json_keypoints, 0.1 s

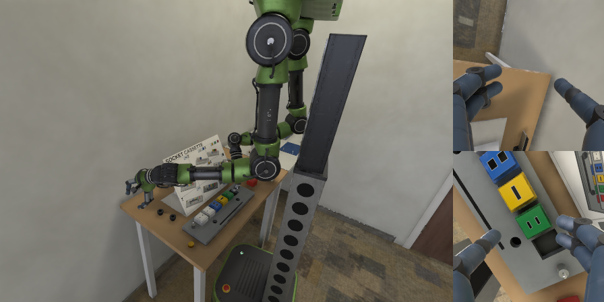R 234 0 901, 10 26 -96, 80 -60 -8, 65, tips 0 -42 145, 12 41 146, -12 41 146. L 520 355 962, 48 14 -87, 87 -1 48, 62, tips 0 40 145, 12 -39 146, -12 -39 147. Base. Camera -80 851 1568, 34 -82 -46, -91 -41 6
{"right": {"points": [221.6, -31.9, 1016.4, 199.5, 25.3, 904.7, 267.6, -25.5, 897.8], "thumb": [0.0, -41.8, 145.3], "index": [11.5, 40.5, 146.4], "middle": [-11.5, 40.6, 146.5]}, "left": {"points": [462.3, 337.8, 1065.8, 555.8, 354.3, 981.7, 484.3, 355.4, 942.2], "thumb": [0.0, 39.8, 145.1], "index": [11.5, -39.2, 146.4], "middle": [-11.5, -38.8, 146.8]}, "base": [0.0, 0.0, 0.000]}

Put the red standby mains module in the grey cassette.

{"right": {"points": [207.7, -47.5, 1013.0, 208.0, 28.6, 910.8, 255.2, -40.9, 895.0], "thumb": [0.0, -42.1, 145.3], "index": [11.5, 40.9, 146.4], "middle": [-11.5, 41.0, 146.5]}, "left": {"points": [462.4, 338.1, 1065.5, 556.0, 354.6, 981.6, 484.3, 355.8, 941.9], "thumb": [0.0, 40.1, 145.1], "index": [11.5, -39.7, 146.3], "middle": [-11.5, -39.6, 146.7]}, "base": [0.1, 0.0, 0.000]}
